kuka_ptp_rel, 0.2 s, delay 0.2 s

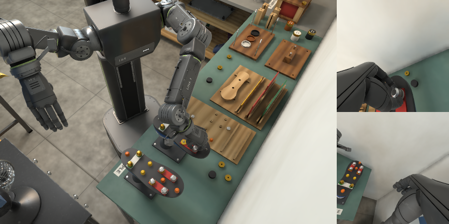R joints 6 122 25 100 -64 76 -158, 434 -370 475, 0 0 -100, 100 0 0, 81, tips 13 -10 103, 18 89 104, 3 90 105, -11 90 102, -24 88 86. L joints 113 -10 -130 58 98 -78 108, 621 -16 198, 0 0 -100, -70 -71 0, 7, tips 13 -24 104, 14 -51 106, 5 -36 62, -8 -34 55, -18 -33 50. Torso joints 661. Base. Camera 891 -315 1015, -47 30 -83, 52 85 2

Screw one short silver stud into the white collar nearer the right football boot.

R: PTP_REL {A1 0.05, A2 -0.12, A3 -0.06, A4 -0.08, A5 -0.03, A6 0.05, A7 -0.12}
L: PTP_REL {A1 -2.96, A2 8.31, A3 5.29, A4 4.69, A5 -3.12, A6 10.89, A7 -22.80}
L: GRIP(0.0)
L: SET_thumb({thumb_x -0.7, thumb_y -1.8, thumb_z -1.0})
L: SET_index({index_x 0.1, index_y 2.4, index_z -0.3})
L: SET_middle({middle_x 0.0, middle_y -0.2, middle_z -1.6})
L: SET_ring({ring_x 0.0, ring_y 0.0, ring_z -1.4})
L: SET_little({little_x 0.9, little_y -1.0, little_z -1.5})
